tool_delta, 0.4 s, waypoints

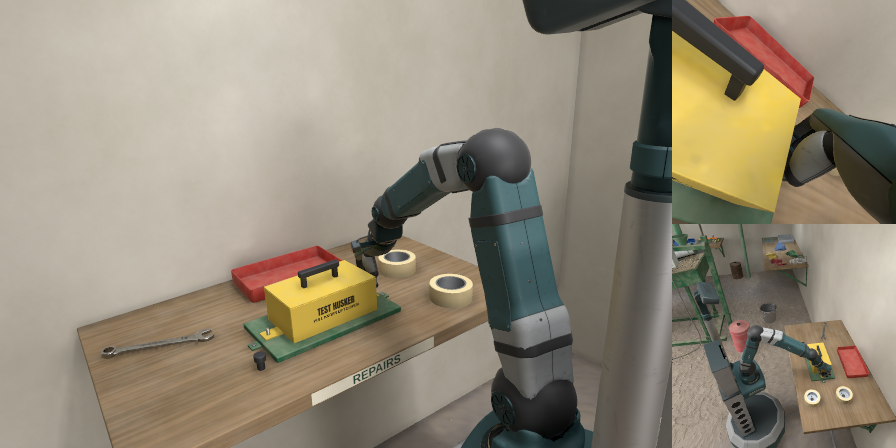R 43 547 1065, 4 100 -9, -37 10 92, 10, tips 16 33 124, 21 58 125, 4 58 125. Base. Camera 1434, -2 34 94, 100 7 0

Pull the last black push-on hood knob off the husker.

R500499490500500500490t500514496i499490496m500495497 B500500500
